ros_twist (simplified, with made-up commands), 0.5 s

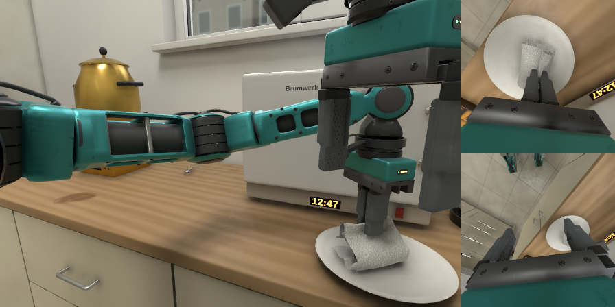R 405 61 215, 0 0 -100, 0 100 0, 94. L 563 190 66, 0 0 -100, 14 99 0, 8. Camera 217 -95 280, 32 92 -22, 94 -33 -2

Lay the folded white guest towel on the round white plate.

right_twist: {linear: {x: 0.000, y: 0.000, z: 0.000}, angular: {x: 0.00, y: 0.00, z: 0.00}}
right_gripper: {position: 0.094}
left_twist: {linear: {x: -0.001, y: -0.007, z: -0.043}, angular: {x: 0.00, y: 0.00, z: 0.00}}
left_gripper: {position: 0.008}
